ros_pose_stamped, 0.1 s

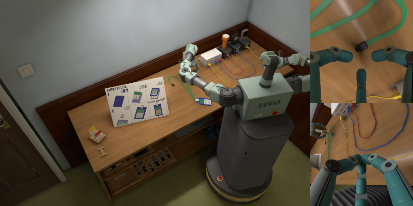R 457 -268 149, 52 66 -54, -33 -43 -84, 0, tips 0 -7 147, 7 4 147, -6 4 147. L 624 279 54, 2 -1 -100, 95 31 1, 34, tips 0 27 132, 21 -12 133, -21 -12 133. Base. Camera -985 766 1569, 66 -7 -75, -17 -98 -7
right_pose: {position: {x: 0.4572, y: -0.2679, z: 0.1485}, orientation: {x: -0.830, y: 0.285, z: -0.155, w: 0.453}}
right_gripper: {position: 0.0000}
right_thumb: {thumb_x: 0.0000, thumb_y: -0.0072, thumb_z: 0.1472}
right_index: {index_x: 0.0068, index_y: 0.0037, index_z: 0.1471}
right_middle: {middle_x: -0.0062, middle_y: 0.0038, middle_z: 0.1475}
left_pose: {position: {x: 0.6242, y: 0.2789, z: 0.0541}, orientation: {x: 0.589, y: 0.808, z: -0.001, w: 0.010}}
left_gripper: {position: 0.0342}
left_thumb: {thumb_x: 0.0000, thumb_y: 0.0267, thumb_z: 0.1324}
left_index: {index_x: 0.0210, index_y: -0.0122, index_z: 0.1327}
left_middle: {middle_x: -0.0210, middle_y: -0.0121, middle_z: 0.1326}
base: {forward: 0.0000, left: 0.0000, turn_left: 0.000}

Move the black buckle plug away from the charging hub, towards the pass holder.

right_pose: {position: {x: 0.4570, y: -0.2674, z: 0.1488}, orientation: {x: -0.831, y: 0.285, z: -0.156, w: 0.453}}
right_thumb: {thumb_x: 0.0000, thumb_y: -0.0030, thumb_z: 0.1447}
right_index: {index_x: 0.0009, index_y: 0.0005, index_z: 0.1439}
right_middle: {middle_x: -0.0004, middle_y: 0.0004, middle_z: 0.1442}
left_pose: {position: {x: 0.6300, y: 0.2800, z: 0.0386}, orientation: {x: 0.578, y: 0.816, z: 0.003, w: 0.000}}
left_gripper: {position: 0.0338}
left_thumb: {thumb_x: 0.0000, thumb_y: 0.0322, thumb_z: 0.1345}
left_index: {index_x: 0.0193, index_y: -0.0112, index_z: 0.1322}
left_middle: {middle_x: -0.0194, middle_y: -0.0110, middle_z: 0.1321}
